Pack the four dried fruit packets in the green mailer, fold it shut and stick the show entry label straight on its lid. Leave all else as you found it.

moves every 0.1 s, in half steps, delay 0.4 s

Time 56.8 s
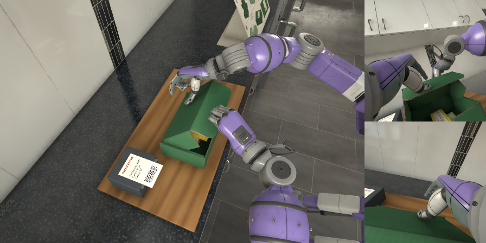C554 R489642383461588474418479553029t515517625i515577625m506544574r490540566e595624414 L517629353460552575548582469003t515466624i516439625m507456574r490460566e540636234

hold
L498508501
R503500497 L498520501
R505500496 L498528501
R504500499t499495501 L496528501
R502502499 L493528503
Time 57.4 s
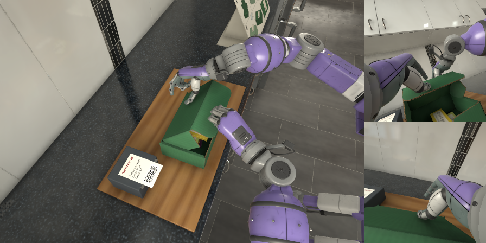C554 R489642383461588474418479553029t515517624i515577625m506544574r490540566e595625414 L516629353460552575548582469004t515467625i516439625m507456574r490460566e540636234

R502502499 L491528504
R502502499 L489524504
R502502499t500497500 L489518504
R504502499 L489516504e498504501
R504504499t500498500 L489518504e498504501
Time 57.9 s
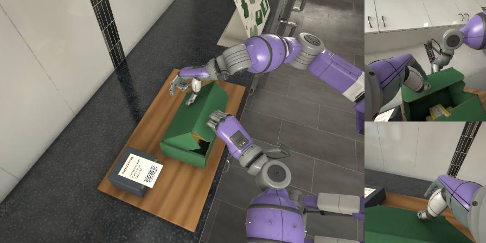C554 R489642383461588474418479553030t515516624i515577625m506544574r490540566e595625415 L516635353460552575548582469004t515467625i516439625m507456574r490460566e540641234

R504504499 L489518504t499501500i499500501
R504506499 L489520504t500499500
R504508499 L493524503
R504510499 L498524501
R506512498 L500524500i499496501
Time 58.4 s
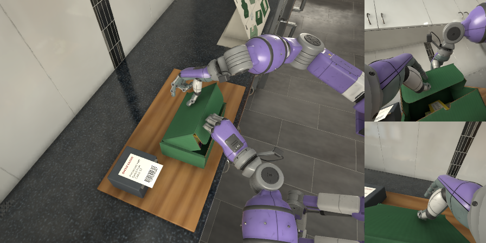C554 R490643383461588474418479553030t515516624i515577625m506544574r490540566e595625415 L513640354460552576548582469004t515468625i516440625m506456574r490460566e540643235

R506512498 L502524499i499495501
R506514498t499495501 L502524499
R506516498 L504524499i499495501
R505516496 L504524499i498494501
R505518496501500497500t498493501e503498503 L502526499i498494501
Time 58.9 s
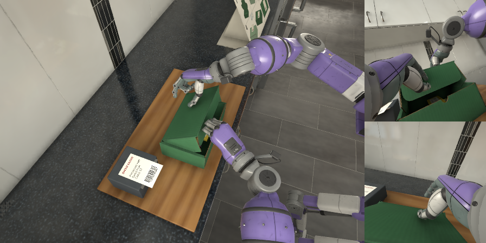C554 R492644382461588474418479553028t516518624i515577625m506544574r490540566e596626416 L513645354460552576548582469002t515467625i516443625m507456574r490460566e540646235

R507518497t498492501 L509520496i498493501
R511516496t498491500 L520508492
R517516493t497489500 L526494485i498493502e506492487
R520516490t496486500 L528484478e509484484
R522518489t495485501 L513484480493504516500t500504499i499495500e512482476
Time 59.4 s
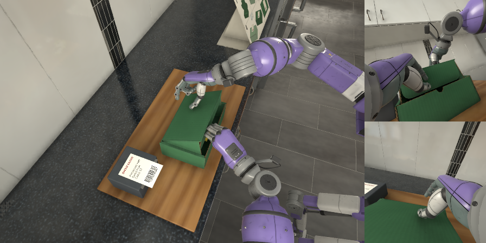C554 R494646381461588474418479553026t516520624i515577625m506544574r490540566e597626417 L515651353460552576548582469003t515467625i516442625m507456574r490460566e541650234

R522518491t496488500 L484488487479512545500i500500499
R520518492 L467492492468520565500i500501499
R520518492 L468492489462524571500
R520516492t498496500 L474490483460526572500
R517516493t498497500 L478492477460526572500
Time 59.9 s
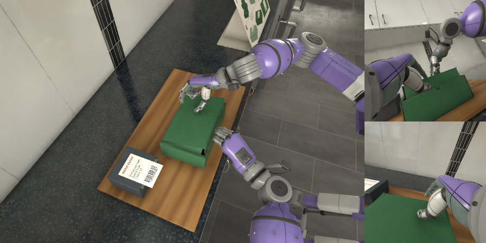C554 R498649379461589475418479553029t516517624i515577625m506544574r490540566e600627419 L520650349458552575544583467007t515467625i515434627m507456574r490460566e543649230

R511514496t498499500 L479496470458526573500
Rt498500500 L481502463457526571500
R504492505500498500500t499501500 L481508454457524569500
R509468516500496500500t499501500 L483512447458520568500
R503448533503488501500t500503500 L486510443461518569500
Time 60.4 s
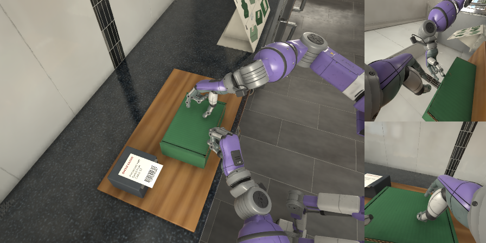C554 R503652378461589475418479553035t514511624i515577625m506544574r490540566e602629421 L513647346443544570485578439010t514471624i515435626m507456574r490460566e547643223

R486446551504476500500t501504500 L490508442466516570500
R467456563504470500500 L487508447468514567500
R456468567508468503500t501502500 L482512455465514564500
R458484556510472504500e485496489 L468514468460512557500e504494494
R468496543509478501500t501501500 L448518473455508550500
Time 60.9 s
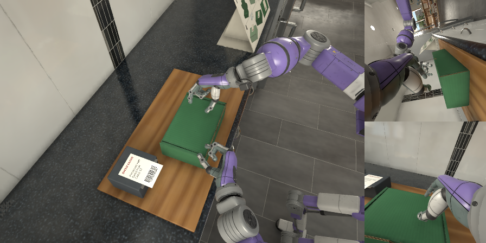C554 R504647381463589474415479549033t513513624i515577625m506544574r490540566e605627423 L507648332432526569432514428010t514471624i515435626m507456574r490460566e553643215

R480502525506486500500 L434522475450506546500
L426526476446508543500
L423524475445514546500
L426522471446518548500
L434518470451520543500
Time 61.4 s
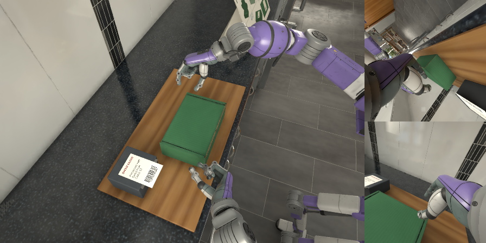C554 R495640396470591471406476523030t514516624i515577625m506544574r490540566e603626421 L499651321431510572434450444010t514471624i515435626m507456574r490460566e556642213

L448514471461518537500
L463510478473514528500
L480508487483510517500
L491504495493504509500
hold
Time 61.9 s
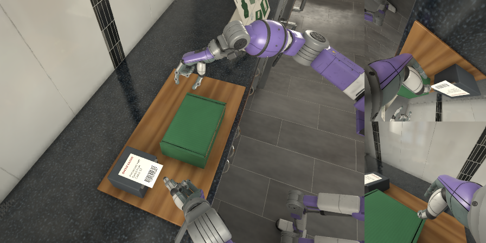C554 R494641397470591471405476521029t515517624i515577625m506544574r490540566e602626421 L480658314437516576461409487010t514471624i515435626m507456574r490460566e548640221

hold
hold
hold
hold
hold
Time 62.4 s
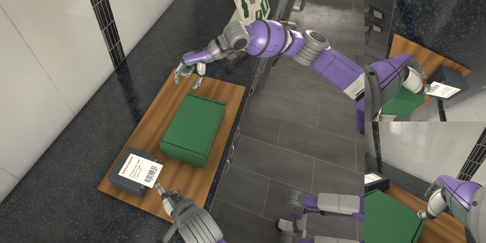C554 R494641397470591471405476521029t515517624i515577625m506544574r490540566e602626421 L474659310440517578476403503010t514471624i515435626m507456574r490460566e547640223

L501500502
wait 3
L492500507
L487500516
R498500501 L485500521
L484500519
L485498517e488494518
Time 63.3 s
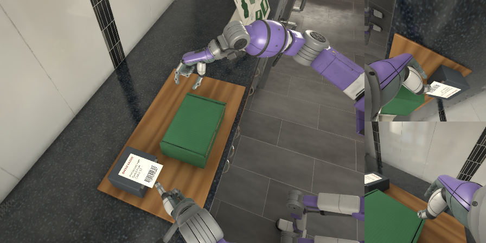C554 R494641397470591471405476521029t515517624i515577625m506544574r490540566e602626421 L474659311440517578476403503010t514471624i515435626m507456574r490460566e547640223

L487498516e491494514
L493500509
L497502503
hold
Lt501496501i501506500
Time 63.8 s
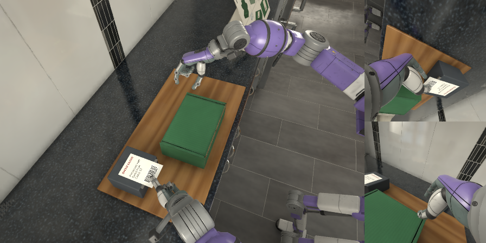C554 R494641397470591471405476521029t515517624i515577625m506544574r490540566e602626421 L470659316440517578476403503010t514471624i515435626m507456574r490460566e543640228

hold
Lt501496500i501506500
Lt500494500i501506500
Li501506500
Lt500495500i501506500
Lt500495499i500505499
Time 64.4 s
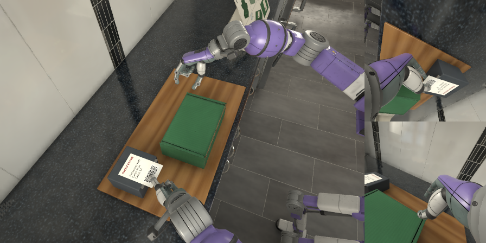C554 R494640397470591471405476521029t515517624i515577625m506544574r490540566e602626421 L469659317440517578476403503007t515469624i515438626m507456574r490460566e543640229

Lt500495500
Lt500495498i501507498
Lt502483493i504519492m500500498r500500498
Lt504472486i506530484m500500497r500500497
Lt505468483i507531481m500500497r500500497
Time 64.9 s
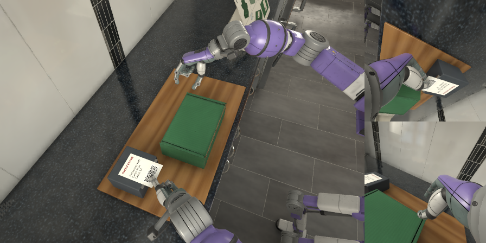C554 R494641397470591471405476521029t515517624i515577625m506544574r490540566e602626421 L469659317440517578476403503000t515461625i517448626m506456574r490460566e543640229

Li507531482m500500497r500500497
L500488500m500500497r500500497
L500466500m500500497r500500497
L498444501506498498500m500500497r500500497
L494432502510498494500
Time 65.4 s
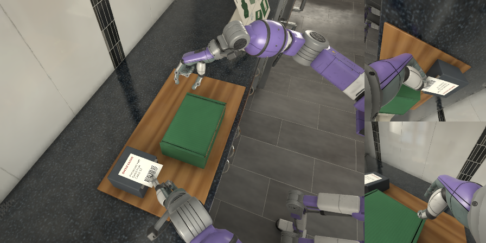C554 R494641397470591471405476521029t515517624i515577625m506544574r490540566e602626421 L469659317440517578476403503000t515459624i517451625m506456572r490460564e543640229

L490426502512500493500m500500497r500499497
L489424504514500492500
L501438514512500493500m500500497
L523464536m500499498r500499499
L541480553
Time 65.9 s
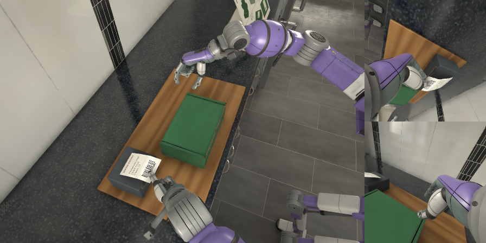C554 R494640397470591471405476521029t515517624i515577625m506544574r490540566e602626421 L469648317440516578474404499000t515459624i517450625m507456567r490460559e542637231

L552490565e496486510
L557494572
L557498572502500499500
L556500570502500499500
L556500570
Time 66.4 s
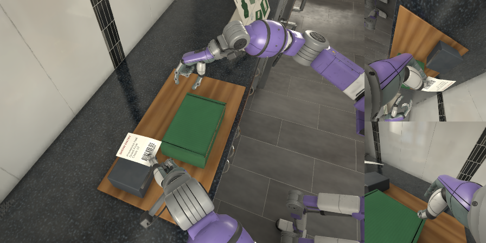C554 R494641397470591471405476521029t515517624i515577625m506544574r490540566e602626421 L472635324440513579469405492000t515459624i517450625m507455563r490458556e539633235

L556500570
L556502570
L555506568
L553508567e490484545
L547518552499500496500
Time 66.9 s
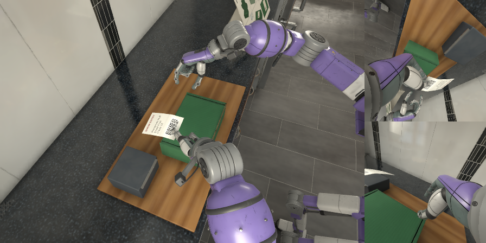C554 R494640397470591471405476521029t515517624i515577625m506544574r490540566e602627421 L488634343440512579469405491000t515459624i517450625m507455563r490458556e537630242

L535536529496500491500
L530548505493500481500
L533548491488500470500
L532542489488502470500
L520536492492500480500
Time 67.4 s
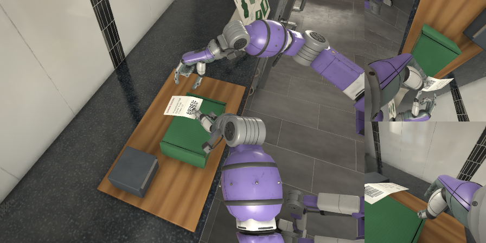C554 R494640397470591471405476521029t515517624i515577625m506544574r490540566e602626421 L503636361440513579468406491000t515459624i517450625m507455563r490458556e534627254

L509526496496500489500
hold
L500502500
hold
hold
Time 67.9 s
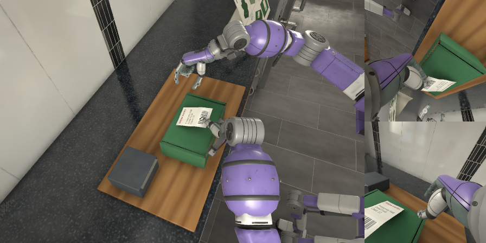C554 R494641397470591471405476521029t515517624i515577625m506544574r490540566e602626421 L510648360444530577451413499000t515459624i517450625m507455563r490458556e533630255

R486506471 L503500503500496500500
R472512442 L508500503
R465516428 L505500502500496500500
R467516434e463496467
R470522437e466496468
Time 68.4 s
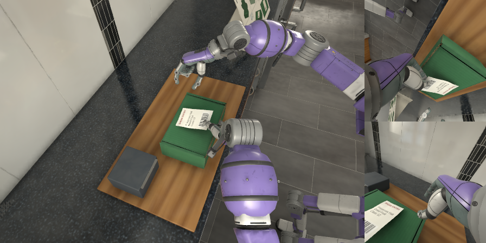C554 R494640397470591471405476521029t515517624i515577625m506544574r490540566e602626421 L511650360445533577448415500000t515459624i517450625m507455563r490458556e533630255

R475524443
R484532461
R493534481
R498528494 L496500501
R500518500 L494500502
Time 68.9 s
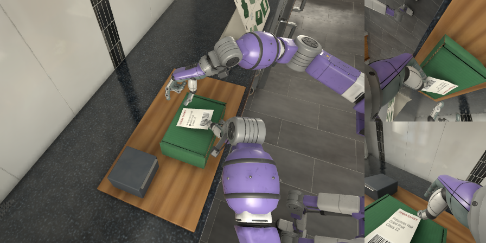C554 R486645380470591471405476521029t515517624i515577625m506544574r490540566e593626413 L512650360443533575448415498000t515459624i517450625m507455563r490458556e533630256

R500512500 L496500501
R500510500 L498500501t505476489i505524488r500499500
R500508500 Lt502492497i502509497
Lt500501500i500499500r500501500
Lt500501500r500501500
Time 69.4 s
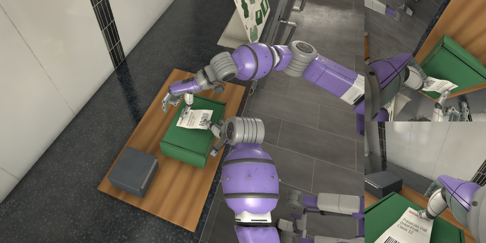C554 R484652375470591471405476521029t515517624i515577625m506544574r490540566e590629411 L511650360443533575448415498000t515459624i517450625m507455563r490458556e533630256

R498506501t499499500 Lt500501500i499498500
Lt500501499i499496500
Lt500504499i498490500m500500502r500500502
Lt501506500i498483501m500501506r500501505
Rt498499500 Li498485498m500500506r500502506
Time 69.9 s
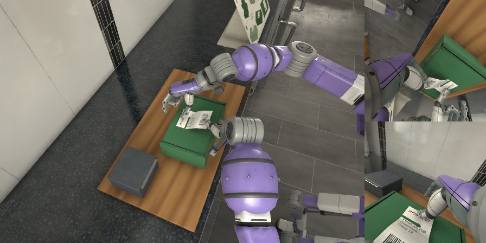C554 R484653375470591471405476521028t516517624i515577625m506544574r490540566e590630411 L511650361443533575448415498000t515462624i517450625m507455563r490458556e533630256

Lt500501501i499489498r500501506
Lm500499503r500500505
Lt500499500
L504500499i499501500m500500502r500500502
L518500491i500503501m500500502
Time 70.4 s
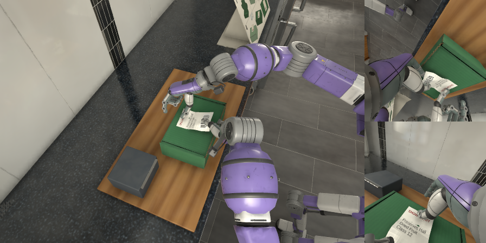C554 R484653375470591471405476521029t516517624i515577625m506544574r490540566e590630411 L511650361443533575448415498006t515468624i515437625m507456568r490459561e533630256

Rt497501501 L533498480i500504501
L537482457i500505500
R502506499 L525468438i500505500m499501501
R511508496502502499500 L511460431
R520508492 L501456433m500501501e523482444
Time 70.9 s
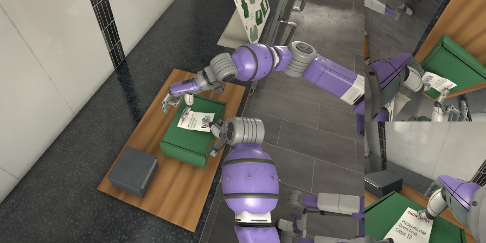C554 R484653375470591471405476521030t516516624i515577625m506544574r490540566e590630411 L512650360443533575448415498008t515467624i515433625m507455572r490460566e533630256

R528508489t497496500 L497452432m500500501
R532508489t498494500 L494450431t500505500i500496500m500500501
R532508487t498493500 L490454433t500510500i500490500
R532508487t499492500 L490454437500500500500t500515500i500486500
R532508487t499491500 L494472464t500517500i499483500
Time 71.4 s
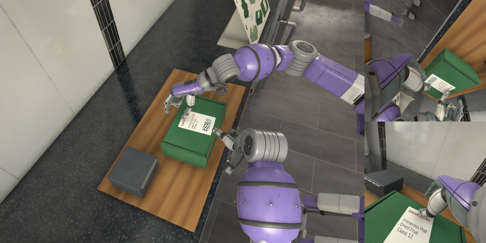C554 R486653374470591472405476522024t514522625i515577625m506544574r490540566e591629412 L518642344443533575448415498005t515467624i515438625m506456573r490460566e537627242

R532508487t500491500e517498515 L497490486t500514500i499486500
R530508488t500491500e516494513
R530508488
R532508487t499492500
R532508487t499493500
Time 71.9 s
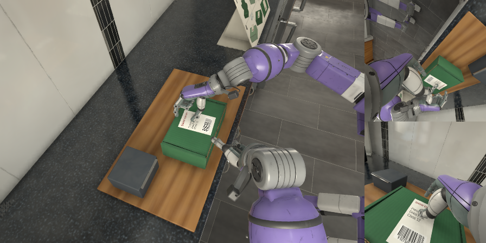C554 R494653370470591472406475522026t514520624i515577625m506544574r490540566e596630417 L516630328443533576448415498027t515482624i515424625m506456574r490460566e543625231

R532508487
R526508490t499493501
R502508499
R478506509
R466508512 L498500501
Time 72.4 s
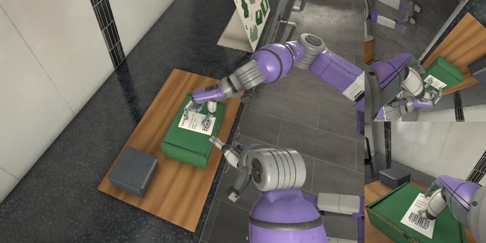C554 R502653367470591472406475522029t515517624i515577625m506544574r490540566e600629420 L516630328443533575448415498039t515490624i515416625m506456574r490460566e543625231

R461508516t497501500
R459508516t496505500
R460508518t496507500e481500484
R461508516t496508500e483500485
R460508518501500502500t496509500e486502486
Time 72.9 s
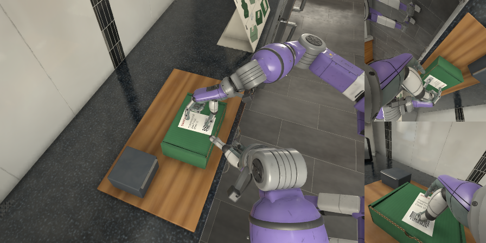C554 R502653367470591471405476522038t517508625i515577625m506544574r490540566e600629419 L516630328443533575448415498039t515490624i515416625m506456574r490460566e543625231

R460508518t496508500
R460506518t496507499
R461506516t496505499
R464500517t497504499
R487472522
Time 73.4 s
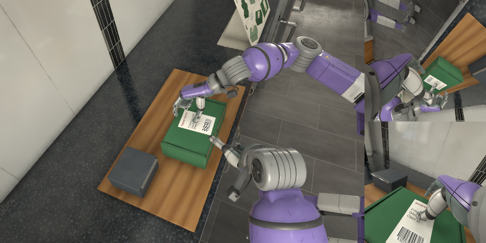C554 R492653371471591471405477521033t516513625i515577625m506544574r490540566e595629415 L516630328443533575448415498039t515490624i515416625m506456574r490460566e543625231

R513440532t499498500i500502500
R534430547t502489501i500508500
R545442559t502484501i500512500e543476537 Le500502500
R549454569t502487500e551478540
R551462574 Le503494497
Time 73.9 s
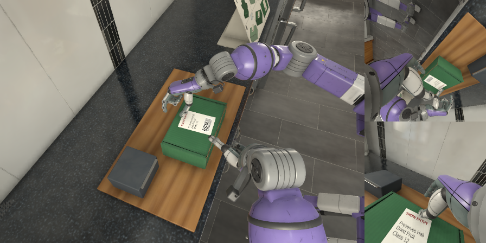C554 R484651376471591471405477521025t512521624i515577625m506544574r490540566e590629411 L515630328443533575448415498039t515490624i515416625m506456574r490460566e543625231

R554466575
R550472571
R530486544
hold
hold
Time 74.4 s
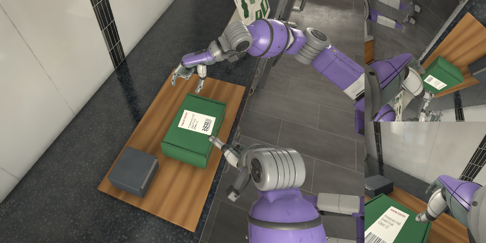C554 R496636392470591472405476521047t514505624i515589625m506544574r490540566e602623420 L516630328443533575448415498039t515490624i515416625m506456574r490460566e543625231

hold
hold
hold
hold
hold
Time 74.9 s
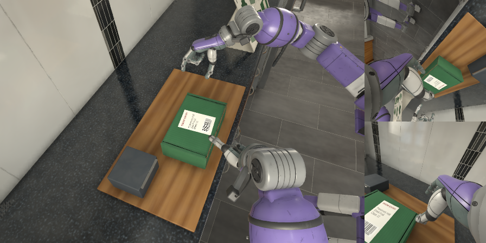C554 R503632402470591471405476521048t515504624i515589625m506544574r490540566e608623424 L516630328443533575448415498039t515490624i515416625m506456574r490460566e543624231

hold
hold
hold
hold
hold
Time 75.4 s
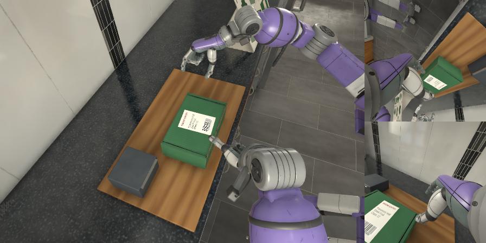C554 R503632402471591471405476521048t515504624i515589625m506544574r490540566e608623424 L516630328443533575448415498039t515490624i515416625m506456574r490460566e543624231

hold
hold
hold
hold
hold
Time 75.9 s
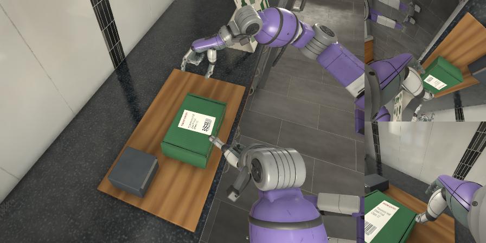C554 R503632402471591471405476521048t515504624i515589625m506544574r490540566e608623424 L516630328443533575448415498039t515490624i515416625m506456574r490460566e543624231

done
